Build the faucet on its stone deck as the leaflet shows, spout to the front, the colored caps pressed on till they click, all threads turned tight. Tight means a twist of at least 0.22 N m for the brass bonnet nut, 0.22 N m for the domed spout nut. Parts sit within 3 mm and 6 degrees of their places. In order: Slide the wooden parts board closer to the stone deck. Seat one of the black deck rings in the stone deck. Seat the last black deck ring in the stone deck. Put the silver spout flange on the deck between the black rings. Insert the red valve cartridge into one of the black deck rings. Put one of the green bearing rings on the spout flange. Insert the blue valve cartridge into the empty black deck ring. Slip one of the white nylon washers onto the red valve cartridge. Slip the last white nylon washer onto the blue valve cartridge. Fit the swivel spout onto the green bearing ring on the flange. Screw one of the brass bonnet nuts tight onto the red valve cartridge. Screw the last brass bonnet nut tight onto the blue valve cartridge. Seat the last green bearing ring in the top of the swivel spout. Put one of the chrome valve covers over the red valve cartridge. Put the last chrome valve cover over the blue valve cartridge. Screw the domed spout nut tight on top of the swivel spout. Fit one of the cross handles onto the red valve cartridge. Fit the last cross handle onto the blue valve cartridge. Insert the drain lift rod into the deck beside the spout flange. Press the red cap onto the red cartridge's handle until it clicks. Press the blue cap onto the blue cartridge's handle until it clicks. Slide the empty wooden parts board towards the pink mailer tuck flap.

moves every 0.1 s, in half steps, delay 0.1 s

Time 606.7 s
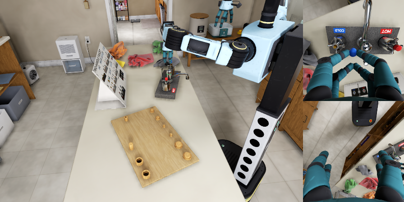C537 R608599585500600500430500429112t519434631i519566631m481566631r481434631e684551589 L517649559500600499479499402012t519512630i519484630m481495630r481505630e521585481

L515536574
L508542540e527522548
L504536517
L501522504
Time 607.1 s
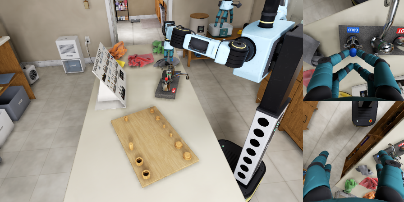C537 R608599585500600500430500429112t519434631i519566631m481566631r481434631e684551589 L520654571500600499479499402012t519512630i519484630m481495630r481505630e528589495

L500512500501502502500
hold
hold
L500500497
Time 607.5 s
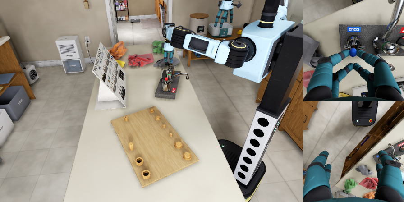C537 R608599585500600500430500429112t519434631i519566631m481566631r481434631e684550589 L519656572500600500478500403012t519512630i519484630m481495630r481505630e529590496

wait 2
Lt499486494i500524488
hold
L499498496
hold
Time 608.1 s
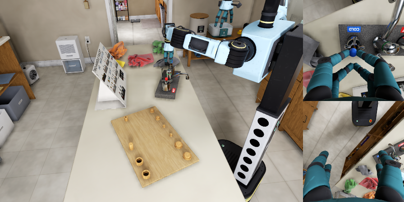C537 R608599585500600500430500429112t519434631i519566631m481566631r481434631e684550589 L519656572500600500478500403012t519512630i519484630m481495630r481505630e529590496

L500498494
hold
hold
hold
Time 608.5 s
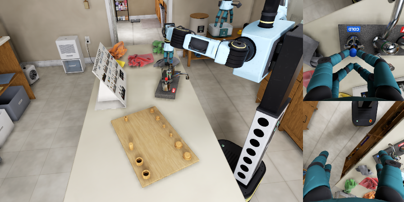C537 R608599585500600500430500429112t519434631i519566631m481566631r481434631e684550589 L519656571500600500478500403012t518512630i519485630m481495630r481505630e529590496

L503506495
L504512492
L505520491
L502522493
L502516496
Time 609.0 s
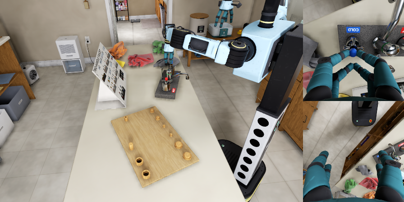C537 R608599585500600500430500429112t519434631i519566631m481566631r481434631e684550589 L520657571500600500478500403012t518512630i519485630m481495630r481505630e528590495

hold
hold
hold
hold
